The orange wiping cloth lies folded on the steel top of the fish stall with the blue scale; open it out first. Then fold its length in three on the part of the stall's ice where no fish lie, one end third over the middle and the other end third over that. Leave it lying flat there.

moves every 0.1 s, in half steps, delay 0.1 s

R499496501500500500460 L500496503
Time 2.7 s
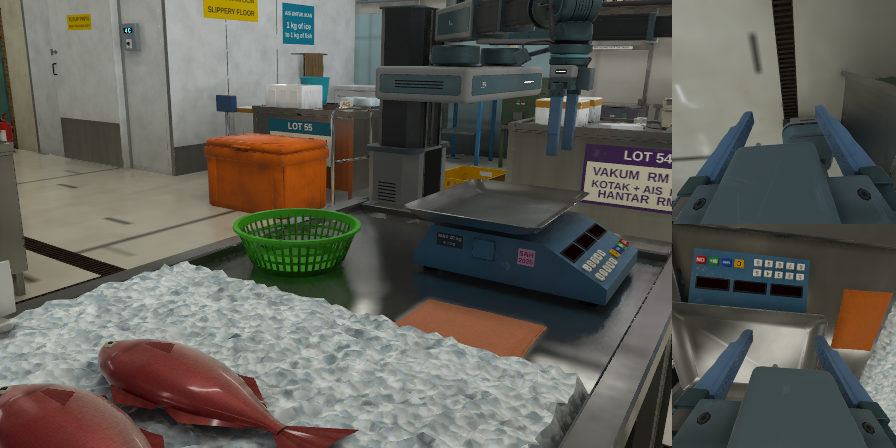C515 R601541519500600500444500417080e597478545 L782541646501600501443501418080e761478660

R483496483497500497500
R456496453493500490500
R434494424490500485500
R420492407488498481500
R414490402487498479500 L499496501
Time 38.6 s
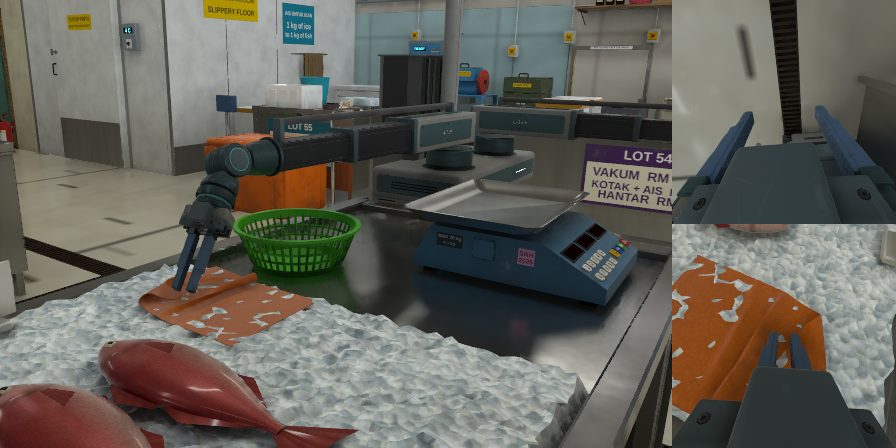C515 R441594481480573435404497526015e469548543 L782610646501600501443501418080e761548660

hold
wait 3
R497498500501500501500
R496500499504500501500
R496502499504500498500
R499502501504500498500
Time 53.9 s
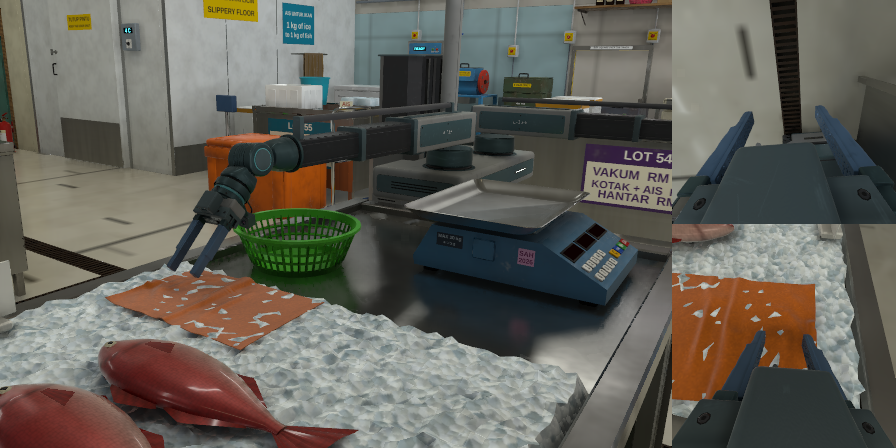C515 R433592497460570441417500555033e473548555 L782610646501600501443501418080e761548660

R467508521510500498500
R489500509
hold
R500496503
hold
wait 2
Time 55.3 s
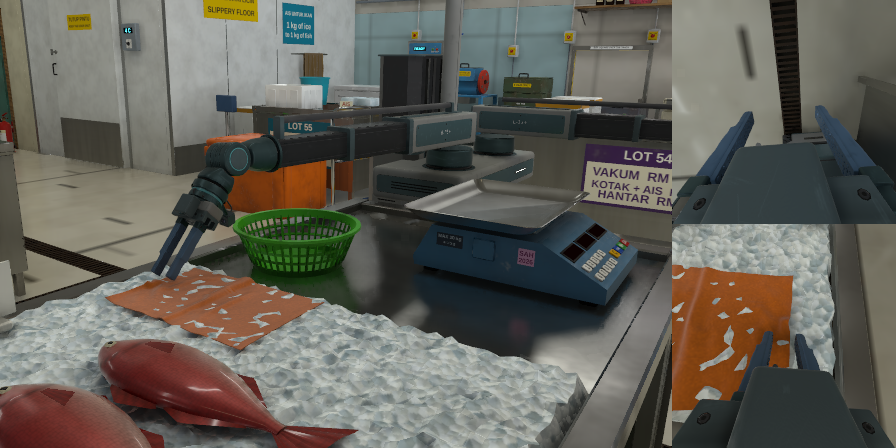C515 R427595499462575445417498555028e467548554 L782610646501600501443501418080e761548660

R500504503506500497500
R500504503
R500502503503500497500
R500496503500500500500
hold
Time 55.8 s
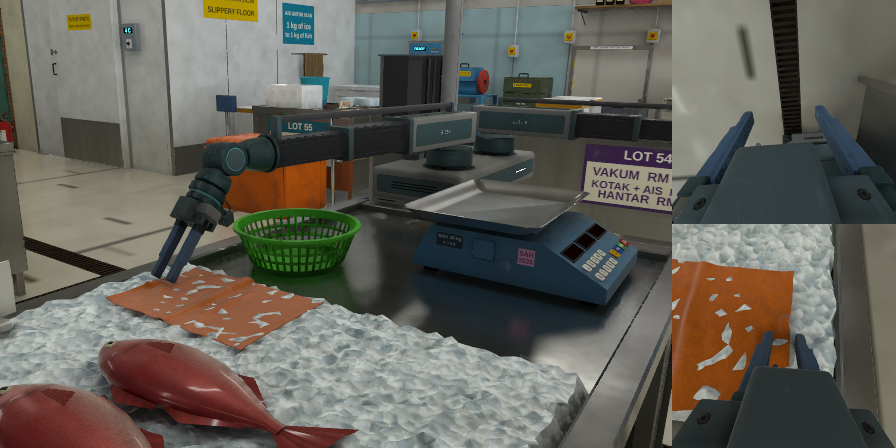C515 R427596499464577447417498555028e466547552 L782610646501600501443501418080e761547660

R500498500
hold
hold
hold
R500498503500500500472
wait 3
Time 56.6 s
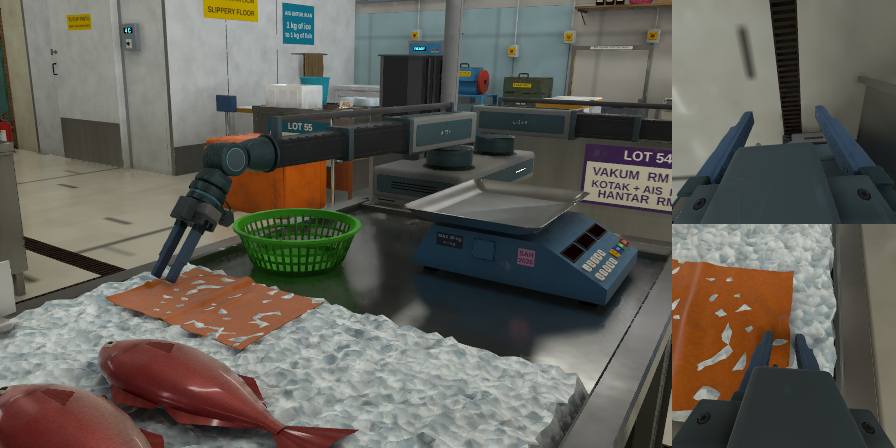C515 R427596499463577447417498555028e466548552 L782610646501600501443501418080e761548660

hold
hold
hold
hold
hold
R500494500522500529500
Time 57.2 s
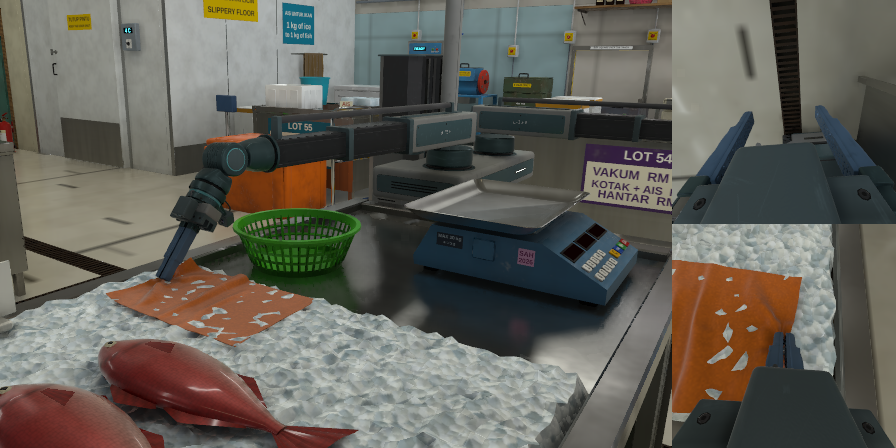C515 R427596499463577447417498555002e466548552 L782610646501600501443501418080e761548660

R503482500543500557500
R506474497551504559500
R506468497548508548500
R513468493546512538500
R533466479545514531500
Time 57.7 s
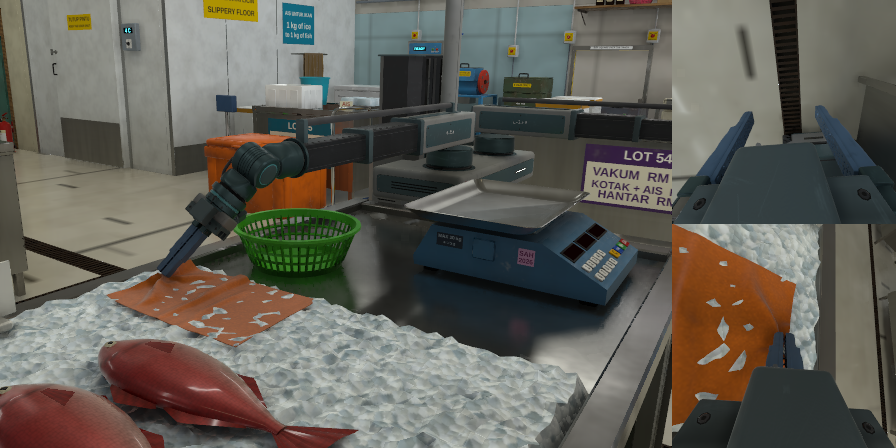C515 R427592499434571473427451548002e482548537 L782610646501600501443501418080e761548659

R610468428535512522500
R690476375520508514500
R725492355503502503500
R711510364488498489500
R639528411482498478500
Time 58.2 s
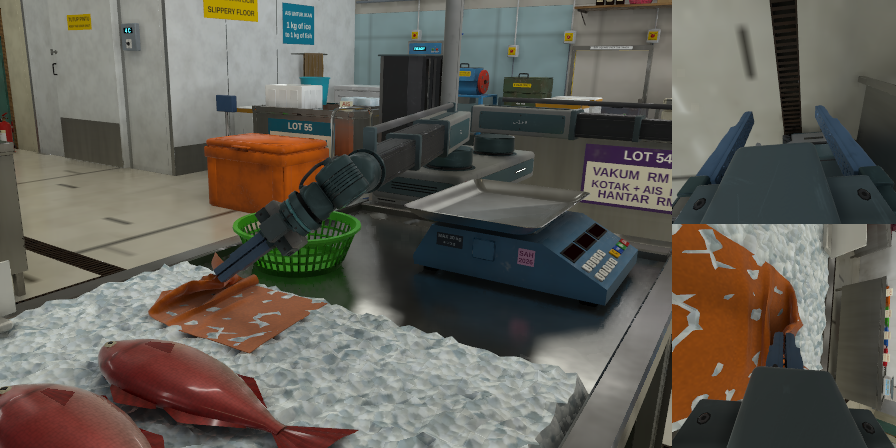C515 R468587472422563495441430539002e527548498 L782610646501600501443501418080e761548659

R564536461482498472500
R515524493487500479500
L500496503
L500498500
R497496503
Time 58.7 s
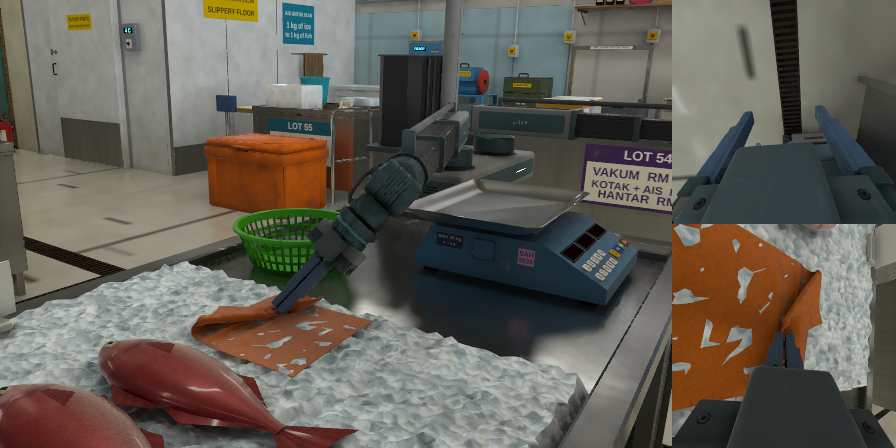C515 R482593463432572488431443546002e530548496 L782610646501600501443501418080e761548660

L499496501
hold
R499496501499498499500
R499498501490496496500
R499502504481494491500
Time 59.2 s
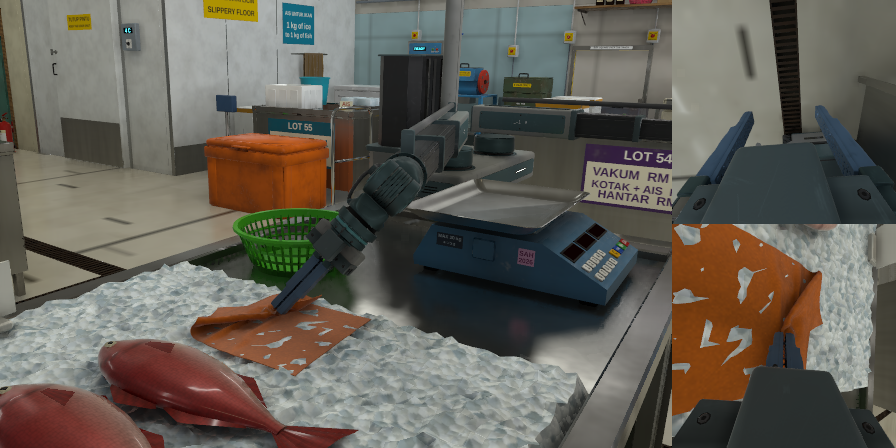C515 R481594463433573485430446546002e529547498 L782610646501600501443501418080e761547660

R495504509474492487500 L500498503
R486504515471492484500
R465500531480496486500
R446498548490498493500
R436498555
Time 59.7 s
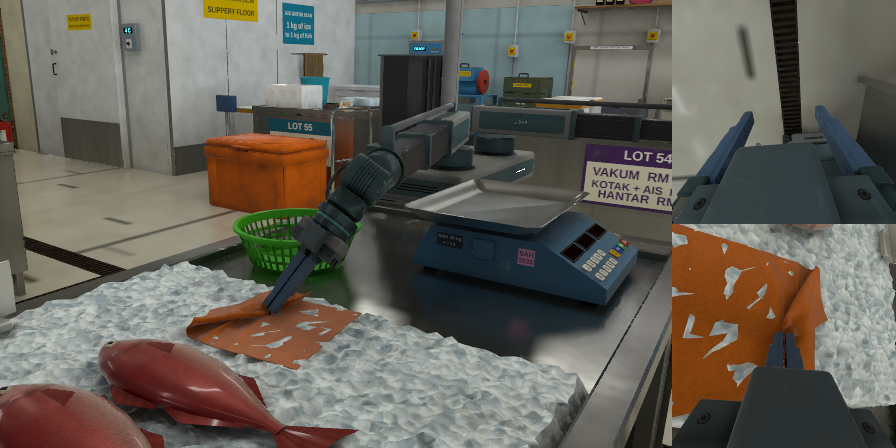C515 R476595467442575469423462551002e522548510 L782610646501600501443501418080e761548660

R436496555
R447496547
R459496538
R477496522
hold
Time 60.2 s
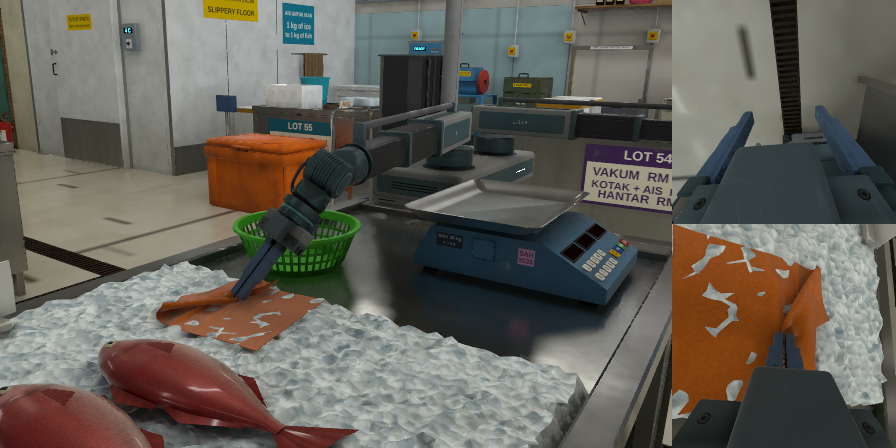C515 R462595479442575468423463551002e508548524 L782610646501600501443501418080e761548660

hold
hold
R500496500500500500514
hold
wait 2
R500498503
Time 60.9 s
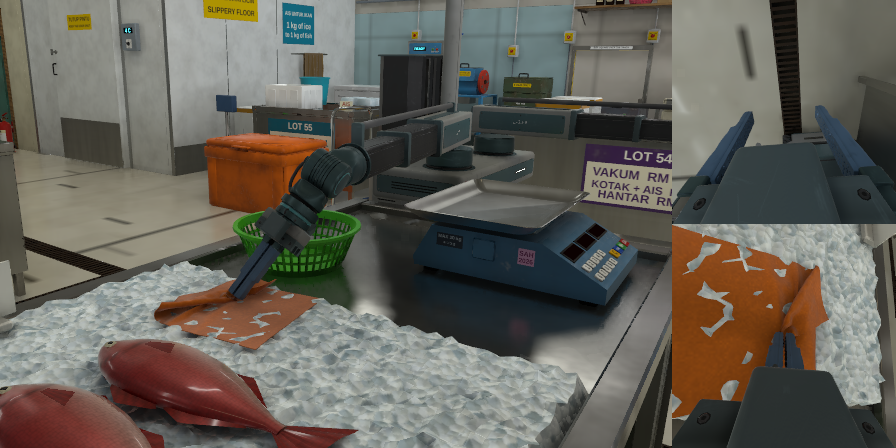C515 R462594479442575468423462551014e508548524 L782610646501600501443501418080e761548660

hold
hold
hold
R507486504487496502500
R514472505472492504500
R510464510463500498500
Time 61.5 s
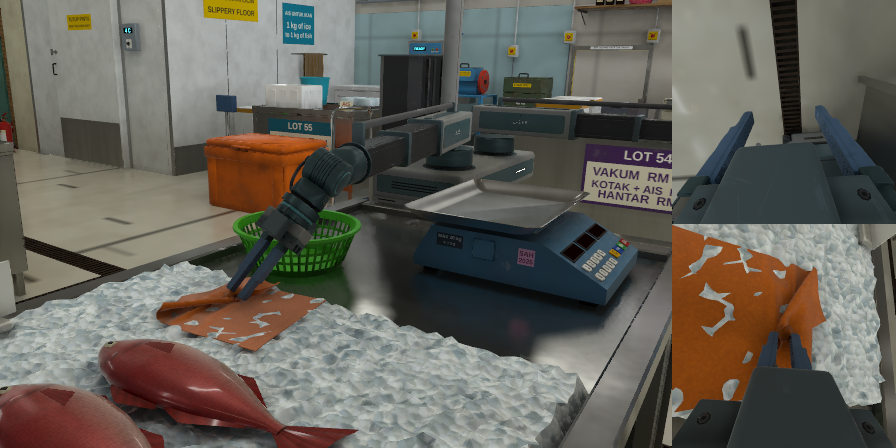C515 R463594479442573465423464552016e509548526 L782610646501600501443501418080e761548660

R500470508464514491500
R487480507471530489500
R478488506478542488500
R472496506484548491500
R469498506488550492500
